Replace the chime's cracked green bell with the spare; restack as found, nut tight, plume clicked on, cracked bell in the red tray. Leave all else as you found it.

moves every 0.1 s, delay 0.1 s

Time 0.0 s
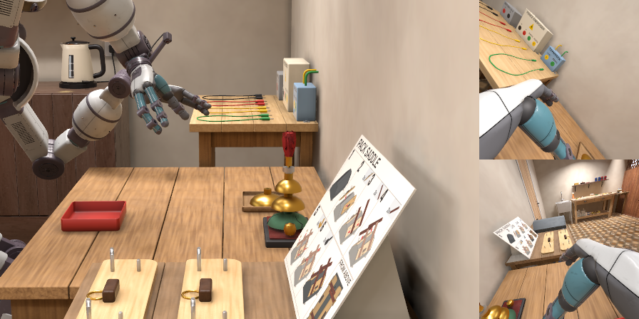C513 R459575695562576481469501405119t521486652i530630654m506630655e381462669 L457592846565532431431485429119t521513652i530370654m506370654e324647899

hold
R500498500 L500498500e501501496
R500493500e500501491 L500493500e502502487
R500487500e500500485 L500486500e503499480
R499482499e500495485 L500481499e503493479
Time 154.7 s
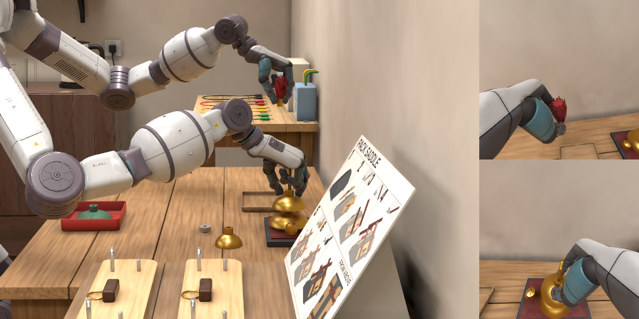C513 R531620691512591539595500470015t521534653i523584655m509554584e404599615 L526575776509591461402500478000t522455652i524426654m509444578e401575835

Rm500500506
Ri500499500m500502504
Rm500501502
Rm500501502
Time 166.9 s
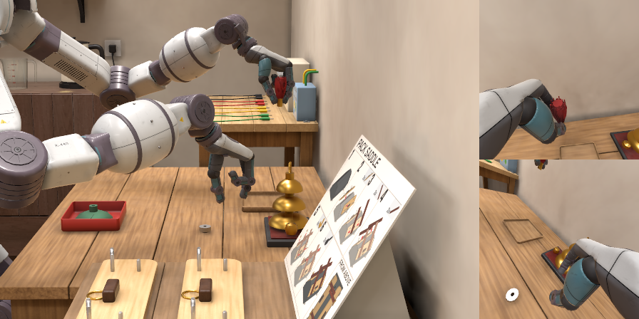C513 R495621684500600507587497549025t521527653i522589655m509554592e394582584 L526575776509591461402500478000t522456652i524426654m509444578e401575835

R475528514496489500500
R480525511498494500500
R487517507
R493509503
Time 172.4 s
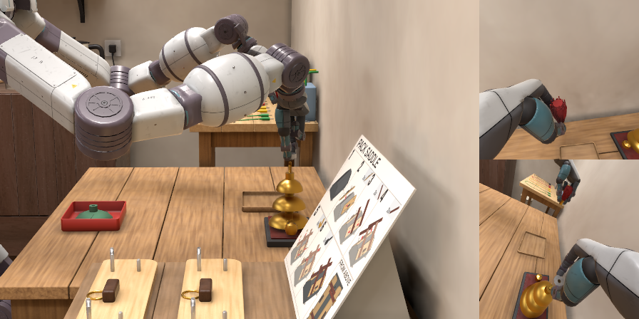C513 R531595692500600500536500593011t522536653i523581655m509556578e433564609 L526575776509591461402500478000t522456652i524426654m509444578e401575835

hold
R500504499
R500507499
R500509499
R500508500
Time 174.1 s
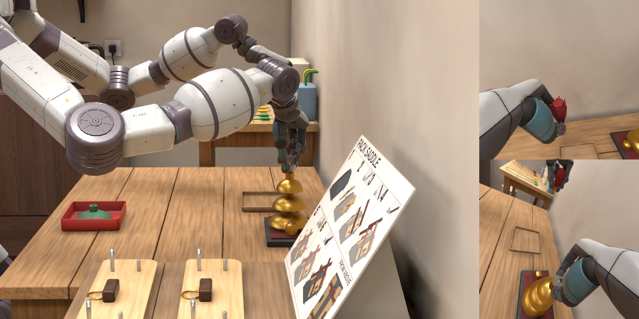C513 R531603692500600500564500577011t521536653i524580654m509556578e425577611 L526575776509591460402500478000t522456652i524426654m509444578e401575835

R500502500499547499500
R499502500499549499500
R500502500499551499500
R500502500499553500500
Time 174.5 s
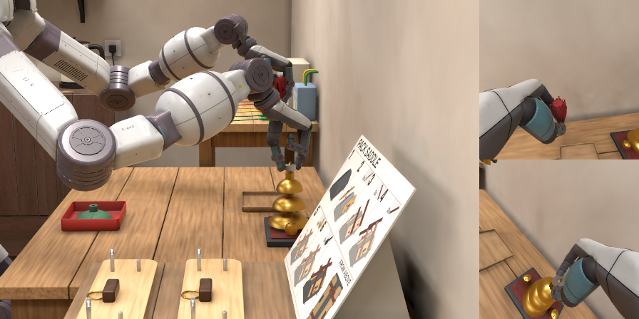C513 R531603692500600501598500518011t521536653i524580655m509556578e422585618 L526575776509591461402500478000t522456652i524426654m509444578e401575835

R500502500499553500500t501508498i501493498
R500502500498553500500t500501500i500499500
R499501499498543500500t500499500i500501500
R500501499498523500500
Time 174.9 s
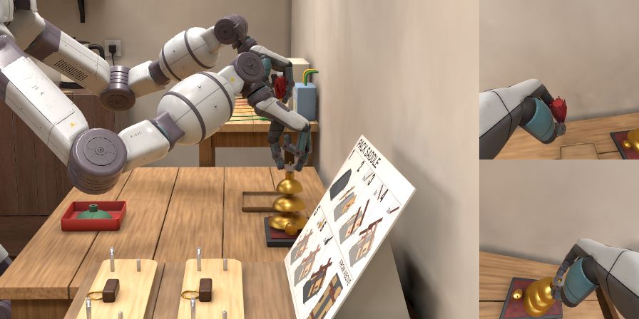C513 R531603692500600502584501447013t521535653i523581655m509556578e426590638 L526575776509591461402500478000t522456652i524426654m509444578e401575835

Rt500499500i500501500
Rt500499500
Rt500496500i499504500
hold
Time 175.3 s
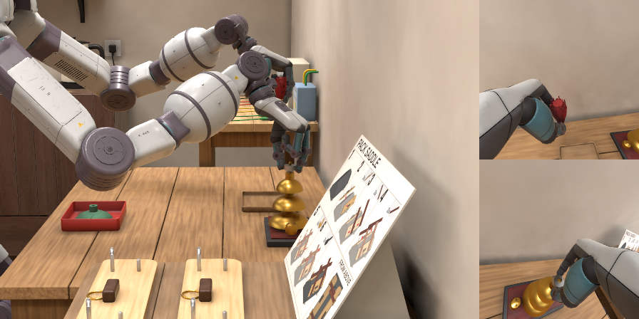C513 R531603692500600500578500437015t521533653i523583655m509556578e426590640 L526575776509591461402500478000t522456652i524426654m509444578e401575835

Ri500502500
Ri500501500m500499506
R500500499500490500500t500499500m500499507
R500501499500468500500m500501509e491497464
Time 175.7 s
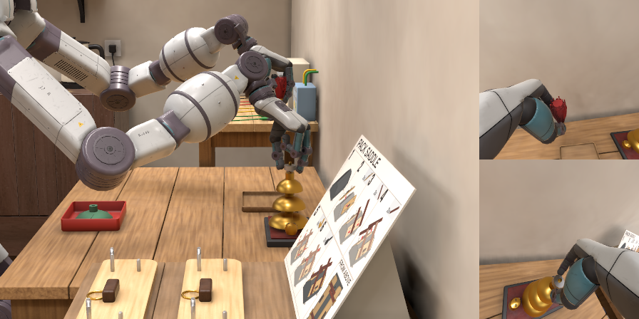C513 R531603692500600500578500438020t521530653i523586655m509555581e426590638 L526575776509591461402500478000t522456652i524426654m509444578e401575835

R500501499500450500500m500500508
R500500498501443500500m500500503
R500499499502444500500m500500503
R500499500502447500500m500500503
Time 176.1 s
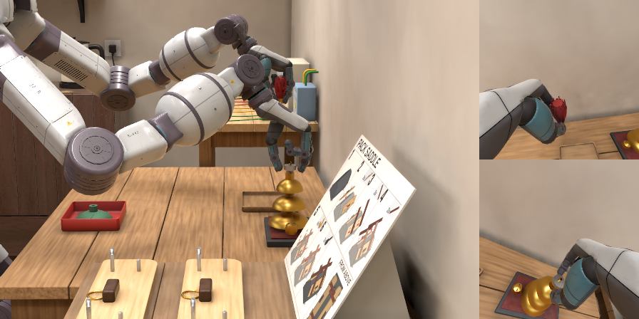C513 R531604691500600498600500503020t521530653i523586655m509555589e422585618 L526575776509591461402500478000t522456652i524426654m509444578e401575835

R501499501502449500500m500500503
R501500501502451500500
R501500500502453501500m500500501e514474489
R501500500502454501500t500503500i500496500e520469494
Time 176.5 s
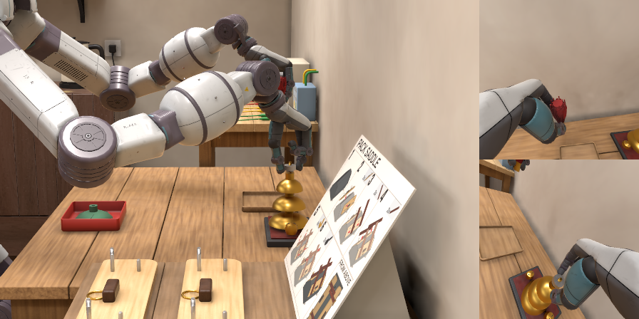C513 R532604692501600498572501569020t521530653i523586655m509555592e425576610 L526575776509591461402500478000t522456652i524426654m509444578e401575835

R501498500502454501500t500504500i500495500
R500500500501453501500t500504500i500495500
R501500502501451501500t500504500i500499500e532474528
R501500502500449501500t500504500
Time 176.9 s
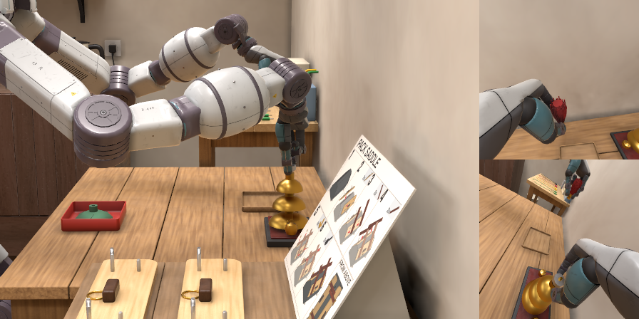C513 R532604691501600499522501598016t521533653i523583655m509555592e433568613 L526575776509592461402500478000t522456652i524426654m509444578e401575835

R501499501500446501500
R500499501500446501500t500503500
R500497501500463501500t500503500
R499498501499485501500t500503500
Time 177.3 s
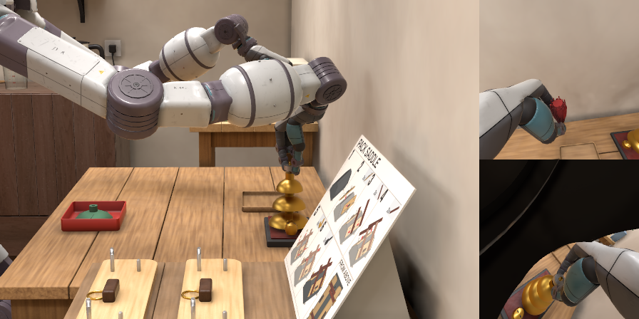C513 R532604692501600501442500582012t521537653i523584655m509555593e449554634 L526575776509591461402500478000t522456652i524426654m509444578e401575835

Rt500502499i500496499
R499499500499502501500t500507498i501491498m500500497
R500500501499521500500t502512496i502486496m500499496
R500500501499542500500t502513496i502486496e475524456
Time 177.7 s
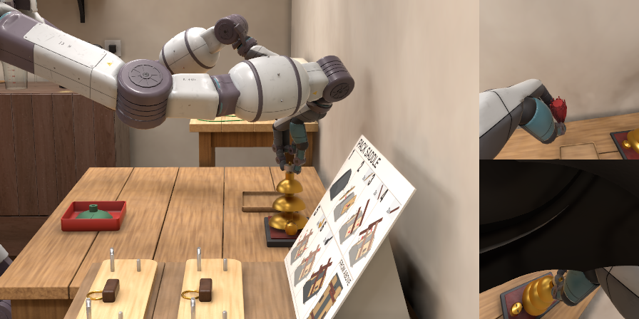C513 R532604692500600501439500579011t521537653i523582655m509555592e449553635 L526575776509591461402500478000t522456652i524426654m509444578e401575835

R499500498500553500500t502514496i502488497m500500496
R499499498502554499500m500500496e462532454
R499499500502553499500m500500496e460542472
R499499501502552499500m500500496e460553495
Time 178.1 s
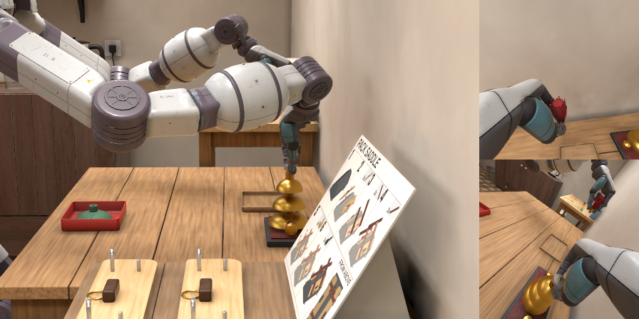C513 R532604692500600498502502600009t521537652i523580654m509554587e437564617 L526575776509591460402500478000t522456652i524426654m509444578e401575835

R500499500501552499500e462558512
R500499499500551498500t503513497m500500496e468545514
R499499500500551498500
R500498500499552499500t503514497m500501497
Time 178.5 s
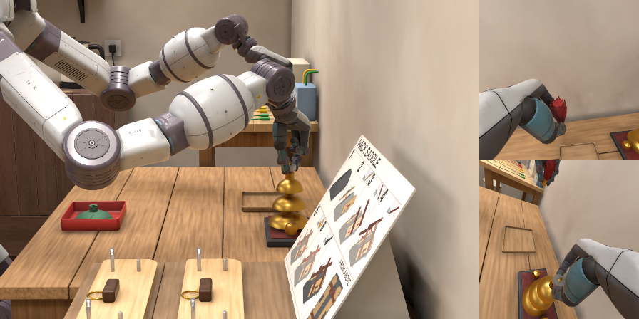C513 R532604691499600500569501572009t520537653i524580654m509554582e423585619 L526576776509591460402500478000t522456652i524426654m509444579e401575835

R500499500499553499500
R500499501499554499500
R500498501499556499500t502511497i501492498
R500498500498558499500t501504499i500497499
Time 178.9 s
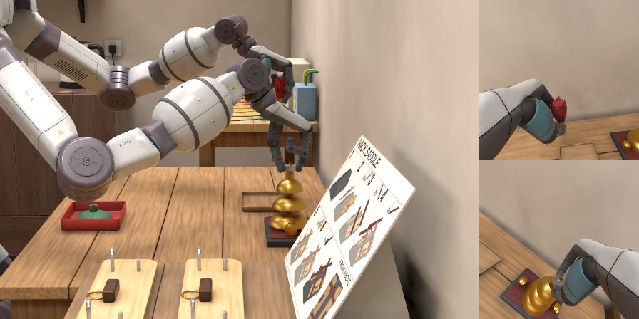C513 R531604691499600501600501504010t521537653i524580654m509555580e418593629 L526575776509591461402500478000t522456652i524426654m509444578e401575835

R500498501498555499500t500499500i500501500
R501498501498535499500
R501499501498510500500t501500500i500501500
R500501498498479500500t501500500i500501500e497499477
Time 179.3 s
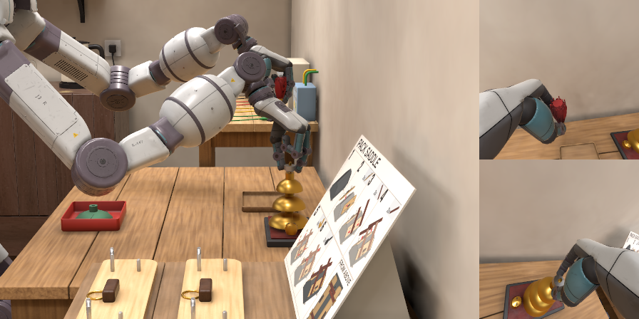C513 R531604692501600502579501438013t520535653i524581654m509555580e421596649 L526576776509591461402500478000t522456652i524426654m509444578e401575835

R500501498499456500500t501498500i500503500
R499501498500445500500t500494500i499505500m500499504
R500499499501443500500t500494499m500499508
R501499499501444500500m500498509
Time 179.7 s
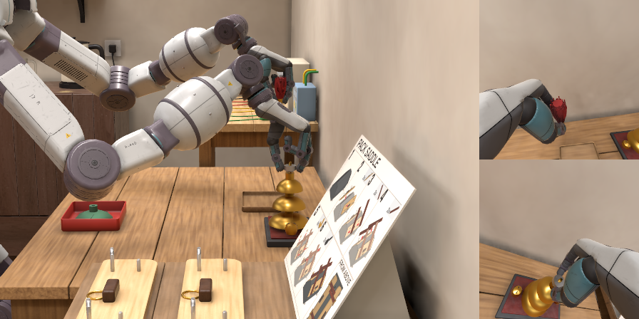C513 R531604691500600499600500494018t521531653i523585654m509555582e418594630 L526575776509591461402500478000t522456652i524426654m509444578e401575835

R501499500501446500500t500499500m500500508
R501499500502448500500m500500503
R501499499502449501500m500500503
R501499499502450501500t500503500i500498500m500500503
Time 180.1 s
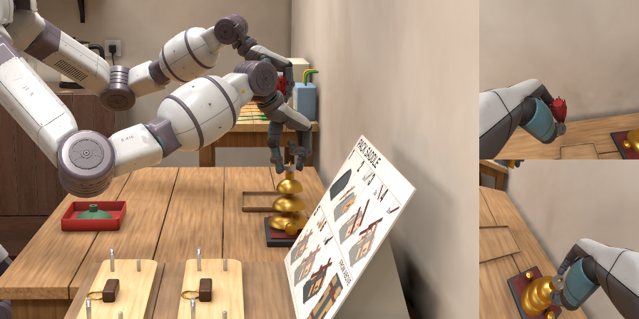C513 R532604692501600498581501559021t521528653i523586654m509554590e421587620 L526575776509591461402500478000t522456652i524426654m509444578e401575835

R500500501502449501500t500505500i500496500e529465497
R501500501502449501500t500505500e535455498
R502499499501449501500t500504500i500496500
R501499500501448501500t500504500i500496500
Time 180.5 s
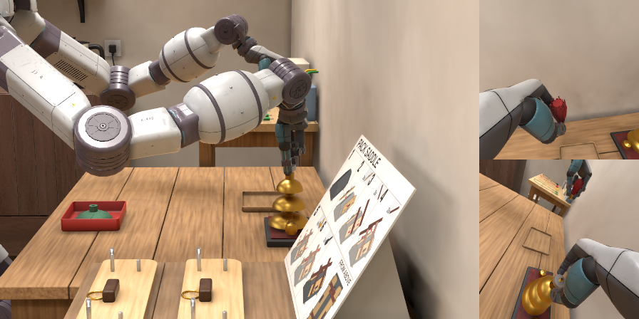C513 R532604692501600499520501598016t521532653i523583655m509554593e432573618 L526575776509591461402500478000t522456652i524426654m509444578e401575835

R500499502500446502500t500504500i500499500
R500498501499447501500t500504500i500501500
R500498501500465501500t500504500
Rt500502499i501494499
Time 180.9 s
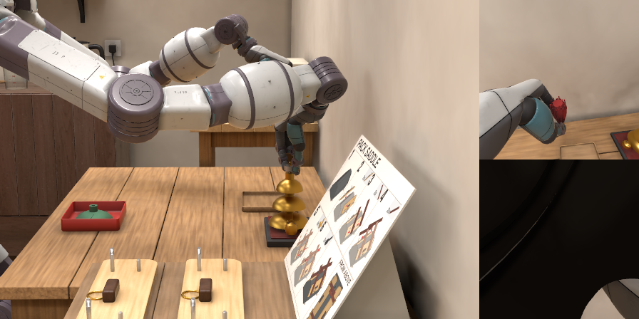C513 R532604692501600501441500581012t521536653i523584655m509554593e448556636 L526576776509591461402500478000t522456652i524426654m509444578e401575835

R499499499499498501500t501508498i502489498m500500497
R499499500499504500500t501511497i502486497m500499496
R500500500499523500500t501512497i502486497e487513477
R500500499500544500500t502514496i502486496m500500496
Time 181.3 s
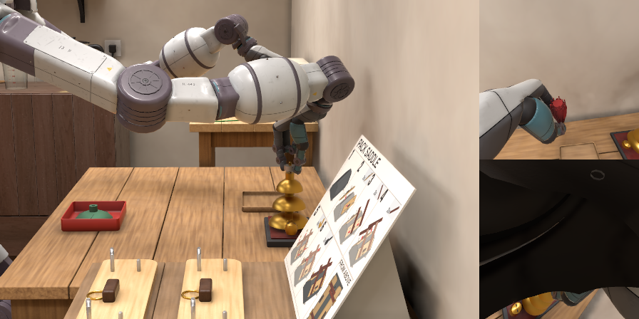C513 R532604692501600500439500579011t521536653i523582655m509554591e448556637 L526575776509591461402500478000t522456652i524426654m509444578e401575835

R499499498501553500500m500500496
R499499499501553500500m500500496
R499499501501552499500m500500496e460546480
R499499501501553498500e458558503
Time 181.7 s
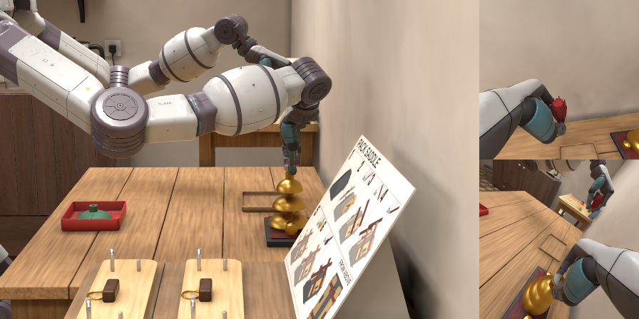C513 R532604692499600498503502600010t520537653i523581655m509553586e437568620 L526575775509591461402500478000t522456652i524426654m509444578e401575835

R499499499501553498500m500500496e462551509
R499498499501552499500
R499498500500551499500t504514496i501488497m500501497
R500498500500551499500
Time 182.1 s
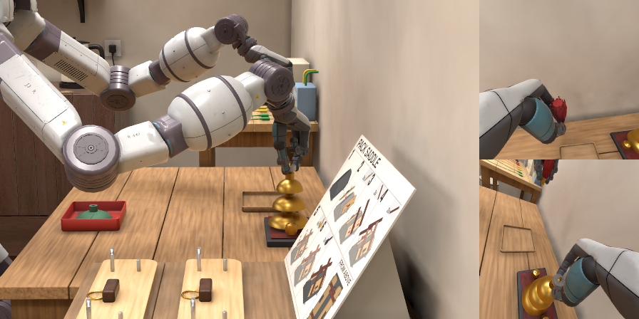C513 R532604691499600500571501570010t520536653i523581654m509554582e422587621 L526575776509591460402500478000t522456652i524426654m509444578e401575835

R500498501499552498500e490523530
R500498501499555498500t504514496m500502498
R500498502499557499500t502510498i501492498m500501499
R500498502499558500500t501503500i500498500m500499500
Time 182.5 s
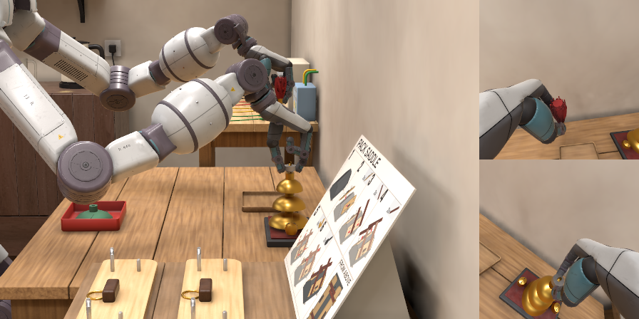C513 R531604691500600501600501492011t521536653i523580654m509556579e417598638 L526575776509591461402500478000t522456652i524426654m509444578e401575835

R500497502498553500500t500501500i500501500m500499501e515498552
R501498502498533499500t501500500m500499501
Ri500501500
R499500499498502500500t501499500i500502500 Lt502480493
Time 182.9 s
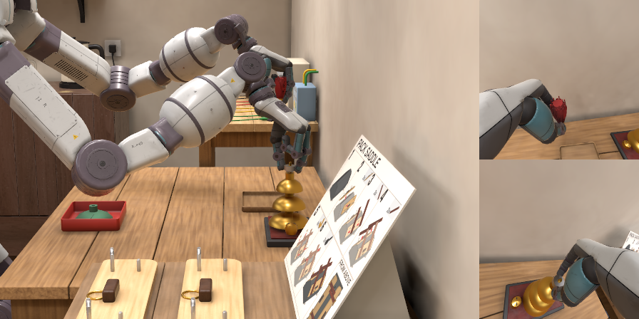C513 R531604692501600502578501438013t520535653i523581654m509555580e421597651 L526575776509591461402500478000t522456652i524426654m509444578e401575835

Rt501497500i500504500
Rt500496499i499504500
R501501500i499502500
Rt500497500i499501500m500500506
